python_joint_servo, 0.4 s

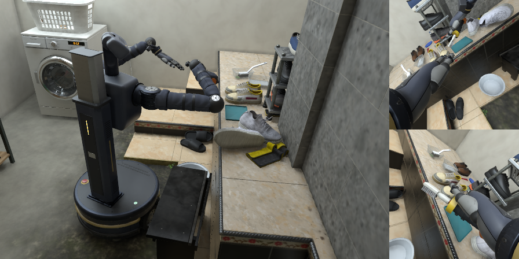R joints 86 74 -65 122 53 -93 66, 517 -378 835, 17 -12 -98, 88 -42 21, 0, tips 65 96 78, 21 43 89, 5 38 83, -11 38 78, -29 43 69. L joints 85 17 -58 80 97 -77 -11, 541 -56 856, -10 -17 -98, -26 96 -14, 30, tips 55 -104 75, 27 -143 97, 4 -153 102, -18 -145 98, -40 -123 85. Torso joints 401. Base. Camera -1082 -965 1564, 78 33 -53, 42 -91 6
right.servo_j([1.508, 1.287, -1.141, 2.131, 0.930, -1.617, 1.145])
right.gripper.move(0.000)
right.move_thumb(0.065, 0.096, 0.078)
right.move_index(0.021, 0.043, 0.089)
right.move_middle(0.005, 0.038, 0.083)
right.move_ring(-0.011, 0.038, 0.078)
right.move_little(-0.029, 0.043, 0.069)
left.servo_j([1.483, 0.293, -1.011, 1.399, 1.687, -1.343, -0.188])
left.gripper.move(0.030)
left.move_thumb(0.055, -0.104, 0.075)
left.move_index(0.027, -0.143, 0.097)
left.move_middle(0.004, -0.153, 0.102)
left.move_ring(-0.018, -0.145, 0.098)
left.move_little(-0.040, -0.123, 0.085)
torso.move(0.401)
base.move(0.000, 0.000, 0.000)

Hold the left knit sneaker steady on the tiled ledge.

right.servo_j([1.508, 1.285, -1.141, 2.130, 0.931, -1.619, 1.145])
right.move_thumb(0.064, 0.095, 0.080)
right.move_index(0.021, 0.042, 0.082)
right.move_middle(0.005, 0.038, 0.076)
right.move_ring(-0.011, 0.037, 0.073)
right.move_little(-0.029, 0.042, 0.067)
left.move_thumb(0.056, -0.104, 0.075)
left.move_middle(0.004, -0.152, 0.103)
base.move(-0.011, 0.000, -0.028)
